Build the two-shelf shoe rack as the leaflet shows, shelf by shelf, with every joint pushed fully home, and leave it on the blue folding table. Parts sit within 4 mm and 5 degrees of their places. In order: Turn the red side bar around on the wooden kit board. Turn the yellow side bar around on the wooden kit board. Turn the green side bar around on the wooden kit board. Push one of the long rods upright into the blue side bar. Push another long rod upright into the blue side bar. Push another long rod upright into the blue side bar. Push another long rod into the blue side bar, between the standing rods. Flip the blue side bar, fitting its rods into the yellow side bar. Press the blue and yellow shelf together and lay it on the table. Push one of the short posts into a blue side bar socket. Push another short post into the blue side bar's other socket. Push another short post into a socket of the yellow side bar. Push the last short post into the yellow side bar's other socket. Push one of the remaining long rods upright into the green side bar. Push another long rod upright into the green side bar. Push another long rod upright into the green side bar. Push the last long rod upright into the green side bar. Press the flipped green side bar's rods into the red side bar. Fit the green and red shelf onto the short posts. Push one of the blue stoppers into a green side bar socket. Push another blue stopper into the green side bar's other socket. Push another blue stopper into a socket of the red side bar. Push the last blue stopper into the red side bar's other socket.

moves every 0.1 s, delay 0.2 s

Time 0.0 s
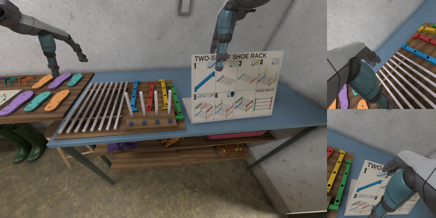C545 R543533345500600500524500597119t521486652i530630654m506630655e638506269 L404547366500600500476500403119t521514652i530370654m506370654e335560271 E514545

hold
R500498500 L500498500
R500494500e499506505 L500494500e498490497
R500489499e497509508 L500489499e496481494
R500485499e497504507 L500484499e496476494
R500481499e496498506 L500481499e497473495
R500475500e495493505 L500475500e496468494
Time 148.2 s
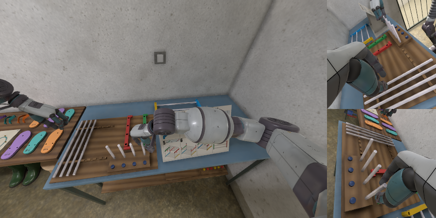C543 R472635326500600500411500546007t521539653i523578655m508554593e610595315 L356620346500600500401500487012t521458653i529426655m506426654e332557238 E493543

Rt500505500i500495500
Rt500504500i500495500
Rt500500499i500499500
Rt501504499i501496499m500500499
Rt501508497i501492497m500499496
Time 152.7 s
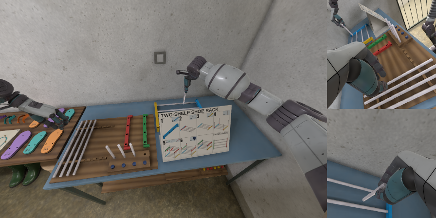C543 R548618432500600499517501598000t522545653i525572655m509556578e619576319 L356619346500600500401500487012t521458653i529426655m506426654e332557238 E493543

R545500531500514500500e494495505
R544500531501513499500e492494507
R541503529501512499500e491495508
R532508522501510499500
R520511515501507499500
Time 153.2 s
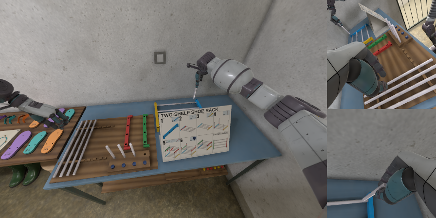C543 R572619448499600498541502591000t522545653i525572655m509556578e615573322 L356620346500600500401500487012t521458653i529426655m506426654e332557238 E493543

R510512508
R503509503
R499505500
hold
hold
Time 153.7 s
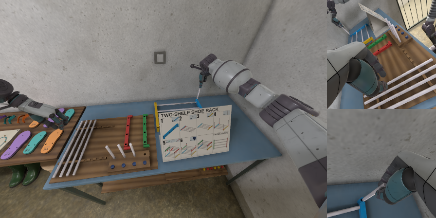C543 R578624452500600499547501588000t522545653i525572655m509556578e613574323 L356619346500600500401500487012t521458653i529426655m506426654e332557238 E493543

R500500500
hold
R499502500501500499500
R498503500
R498505500501500499500
R499506500
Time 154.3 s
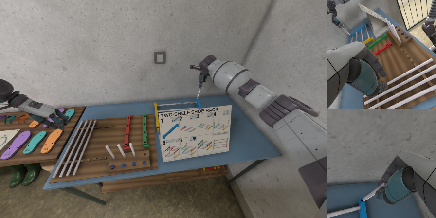C543 R578625452501600500547500588000t522545653i525572655m509556578e613575323 L356619346500600500401500487012t521458653i529426655m506426654e332557238 E493543

R499506500
R500505500
R500504500
R500503500
R499502500
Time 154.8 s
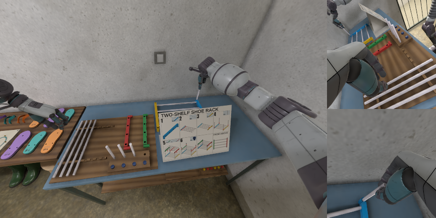C543 R578627452501600500547499588000t522545653i525572655m509556578e613576322 L356619346500600500401500487012t521458653i529426655m506426654e332557238 E493543

R500502500
hold
hold
hold
R500502500t503519493i503481493m500499502
R500505500t503520493
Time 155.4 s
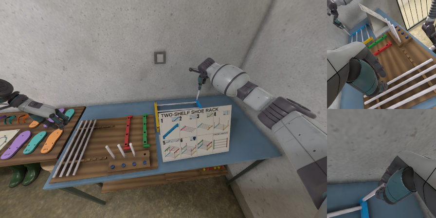C543 R577628452501600500547499588000t522545653i525572655m509556578e612577322 L356619346500600500401500487012t521458653i529426655m506426654e332557238 E493543

R500506499t501506498i501494498m500500501
R500505500t500499500i499500500m500501499
R500503500t500498500i499501500
Ri500501500
R500495500t500499500i500501500
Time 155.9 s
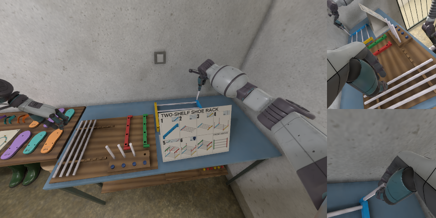C543 R577631452501600500547499588001t522543653i524573655m509556579e612578322 L356619346500600500401500487012t521458653i529426655m506426654e332557238 E493543

R500488500t500497500i500503500
R500481500t500494500i499505499m500499503
R500478500t500495500m500500505e502488502
R499481501t500498500i499502500m500498509
R499487501m500499504
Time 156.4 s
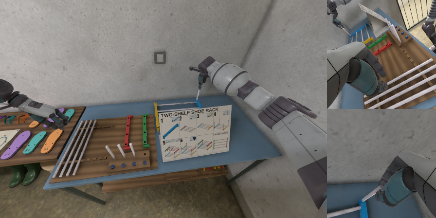C543 R577624452501600501547499588008t521538653i524578654m509556581e613575323 L356620346500600500401500487012t521458653i529426655m506426654e332557238 E493543

R499496500m500498506
Rm500499505
hold
Rt500502500i500498500m500501504
Rt500505500i501495500
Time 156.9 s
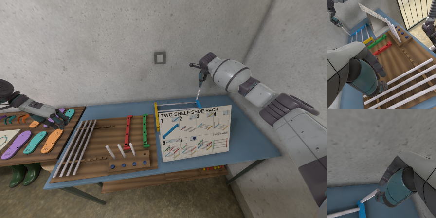C543 R577621453501600500547499588007t521538653i523578655m509553591e613573323 L356620346500600500401500487012t521458653i529426655m506426654e332557238 E493543

Rt500505500i501495500
R500500500t500505500i501494500
Rt500505500i501495500
Rt500505500i501495500
Rt499505500i500494500
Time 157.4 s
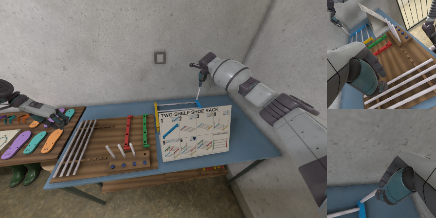C543 R577621453501600500547499588000t522544653i525571655m509554593e613573323 L356620346500600500401500487012t521458653i529426655m506426654e332557238 E493543

Rt500505500i500495500
Rt500503499i500496499
Rt502516494i503483493m500500497
Rt502522492i504477491m500499496
Rt501514495i502486495
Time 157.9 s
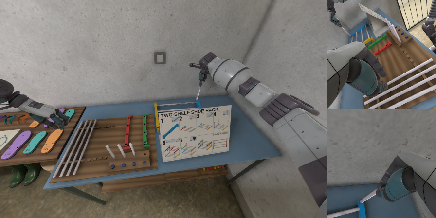C543 R577621453501600500547499588000t521550653i525565655m509554593e613573323 L356620346500600500401500487012t521458653i529426655m506426654e332557238 E493543

Rt501505498i501495498m500500496
Rt500502499i499498499m500500496
R500503500t500502499m500500496
R500505500m500500497
R500507500i501497499m500501498
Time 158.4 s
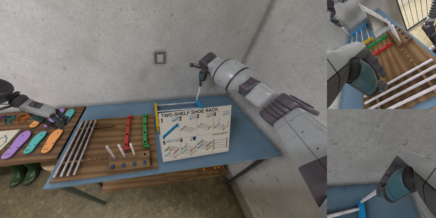C543 R577621453501600500547499588000t521550653i525566655m509554586e613574323 L356620347500600500401500487012t521458653i529426655m506426654e332557238 E493543

R500507500
R500508500m500501500
R500510500t502517494i503484494m500500502
R500512500t504531486i505470486m500500501
R500514500t506539480i507462479m500500498
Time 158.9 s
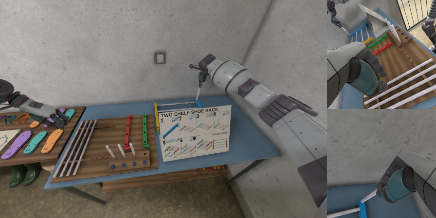C543 R577623453501600501547498588000t521549653i526565655m509555584e613575324 L356620347500600500401500487012t521458653i529426655m506426654e332557239 E493543

R501516500m500500496
R501516500t507538481
R501517499m500500497
R501518499t508538481m500501497
hold
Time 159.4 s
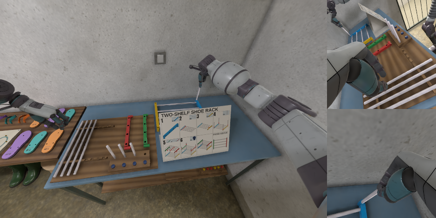C543 R577623454501600502547498588000t519551652i525563654m509555581e613575324 L357620347500600500401500487012t521458653i529426655m506426654e332557239 E493543

hold
R501516499t507533485i506469484
R501513499t506527489i505475488m500500499
R501507500t505521492i504480491
R500500499t504519493i503481492
R494490495499498500500t504511496i502489496m500499503
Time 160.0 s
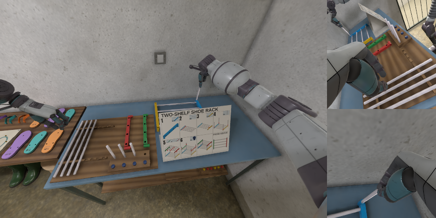C543 R577623453501600501547498588000t519551652i525563655m509556578e613575324 L357620347500600500401500487012t521458653i529426655m506426654e332557239 E493543

R487481489499496500500t503496499i499505499m500499507
R475481481500493500500t501485501i493516500m500499513
R465490474500489500500t501485501i496517501m500500511e511500493
R459499469499487500500i498512501e510503493
R457501469499487500500i499505500e507504494
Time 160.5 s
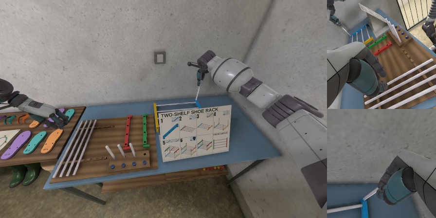C543 R567616445501600501537498593004t521541653i524576655m509554590e616574321 L356619346500600500401500487012t521458653i529426655m506426654e332557238 E493543

R456502469499487500500m500500501e505505495
R456502468499486500500e503505496
R455502467498486501500e501506497
R455500467498486501500e499505499
R455502467499486500500e497505500
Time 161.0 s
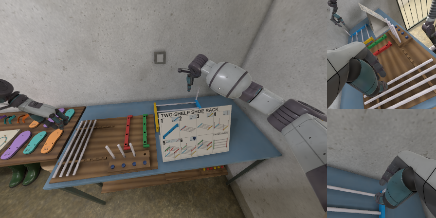C543 R543615428502600501513498599012t521535653i523580655m509555592e619576318 L356619346500600500401500487012t521458653i529426655m506426654e332557238 E493544

R455502468499487500500e495505501
R455501468499487501500e493505503
R456502467498486501500e492505503
R456501468499486500500e490505504
R456500469499487500500e488504506
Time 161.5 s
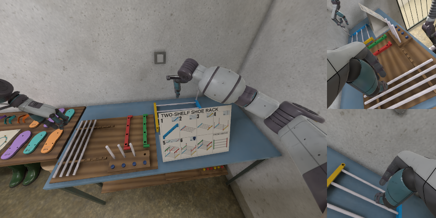C543 R519616410501600501487500599012t521535653i523580655m509555592e617579319 L357620346500600500401500488012t521458653i529426655m506426654e332557238 E493543

R456503467499487500500e486506507
R456500468499486500500e486505507
R456499468499486501500e483504508
R456501468499487501500e482505508
R457501468499487500500
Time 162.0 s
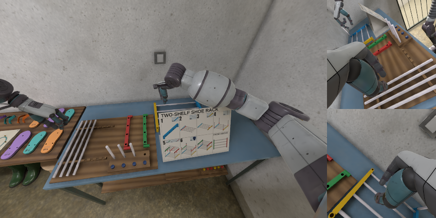C543 R495616393502600500463500593012t521535653i523580655m509555592e609582323 L356619346500600500401500487012t521458653i529426655m506426654e332557238 E493543

R458500467500486500500
R463501463499486500500
R470501458499487500500
R478500453499487501500e496503500
R482500449499486501500e499502499
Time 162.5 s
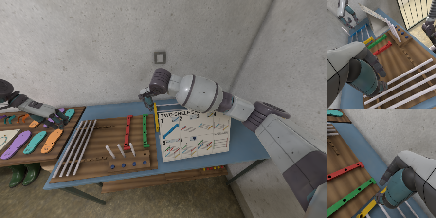C543 R474616373502600500441501581012t521535653i523580655m509555592e599585326 L357620346500600500401500487012t521458653i529426655m506426654e332557238 E493543

R484500448499486500500e498504499
R484501448499487500500e496505500
R484501449499487500500
R484501449499487500500
R485502450499487500500
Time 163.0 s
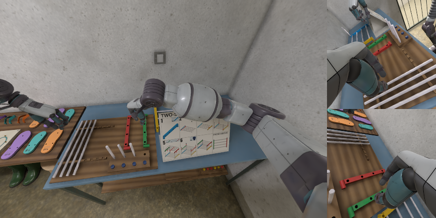C543 R465616346502600501423501563012t521535653i523580655m509555592e597587326 L356620346500600500401500487012t521458653i529426655m506426654e332557238 E493543

R487503453499488500500
R490508465499491500500
R493513478499494500500e495506499
R497513490499497500500
R499510498
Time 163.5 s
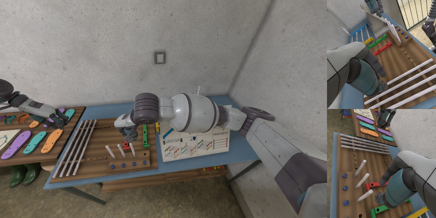C543 R459619325502600501412501548012t521535653i523580655m509555592e592591326 L356620346500600500401500487012t521458653i529426655m506426654e332557238 E493543

R500506500
hold
hold
hold
R500504502t500502500i500499500
R499508503t500503499i500498499
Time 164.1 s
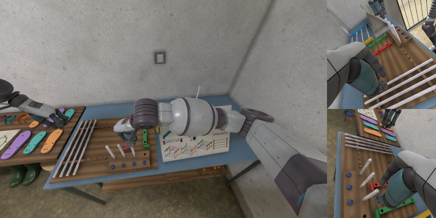C543 R458622324502600500412501547012t521535653i523580655m509555592e593592325 L356619346500600500401500487012t521458653i529426655m506426654e332557238 E493543

R499514502t501507499i501494499m500500498
R499518501t500501500i500499500m500500501
R500521500t500503500i500497500m500500499
R500521500t500497501i500502501m500500501
R500516500
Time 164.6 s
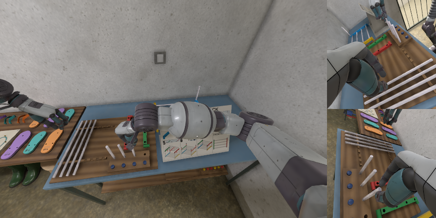C543 R458630324502600500412502547006t522539653i524577654m509554592e593596323 L356620346500600500401500487012t521458653i529426655m506426654e332557238 E493543

R500511500
Rt500499500
R500502500
R500500500
Rt500504500i500496500
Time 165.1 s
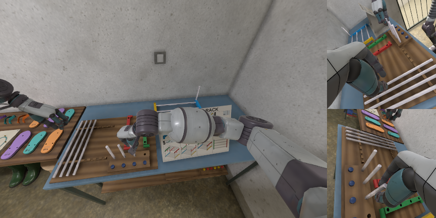C543 R458635325502600500412501547008t522538653i524578655m509554592e594599321 L356619346500600500401500487012t521458653i529426655m506426654e332557238 E493543

Rt500505500i500495500
Ri500495500
Rt500505500i501494500
Rt500504500i501495500
Rt499501499i500498499
Rt500504498i501495498m500500499
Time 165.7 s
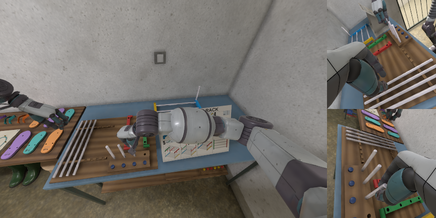C543 R458635325502600500412501547000t522543654i524572656m509554592e594599321 L356620346500600500401500487012t521458653i529426655m506426654e332557238 E493543

Rt500508497i501492497m500499496
Rt501511497i501490497
Ri501490497m500500496
Rm500500496
Rm500500496
